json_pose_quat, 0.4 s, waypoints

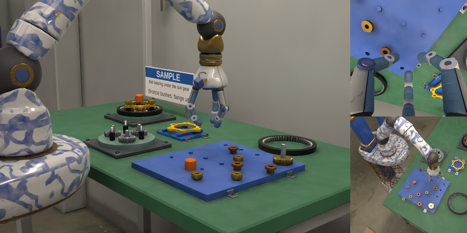R 553 -84 923, 0 0 -100, 5 100 0, 40, tips 0 -28 147, 24 14 147, -24 14 147. Base. Camera -350 -1003 1223, 63 74 -22, 76 -65 0
{"arm": {"position": [0.553, -0.084, 0.923], "rotation": [0.001, 0.027, 1.000, 0.002], "gripper": 0.040, "thumb": [0.000, -0.028, 0.147], "index": [0.024, 0.014, 0.147], "middle": [-0.024, 0.014, 0.147]}, "base": [0.000, 0.000, 0.000]}

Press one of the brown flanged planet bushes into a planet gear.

{"arm": {"position": [0.588, -0.138, 0.888], "rotation": [0.004, 0.028, 1.000, 0.000]}}
